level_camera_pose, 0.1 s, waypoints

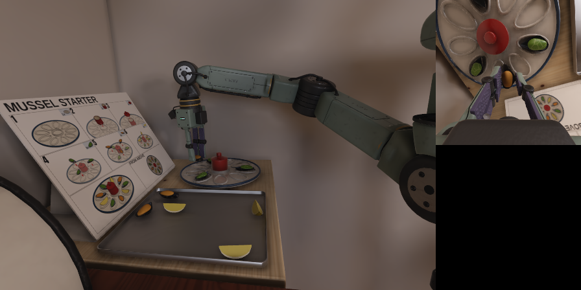R -81 206 732, 3 100 3, -53 4 -85, 27. Base. Camera 270, -1 24 97, 100 5 0
R480552433503600503447504415027 B500500500

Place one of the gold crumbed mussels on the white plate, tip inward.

R481553438503600504447505415025
